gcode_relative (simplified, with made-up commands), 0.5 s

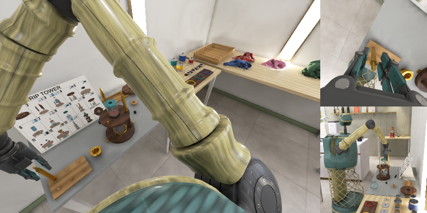R 583 205 130, -1 -1 -100, 37 -93 0, 33. Camera 114 -54 669, 56 -47 -68, -64 -77 0

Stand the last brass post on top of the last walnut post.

G91 G1 X-0.2 Y0.3 Z-0.7 A0.0 B0.0 C0.0 S0.0
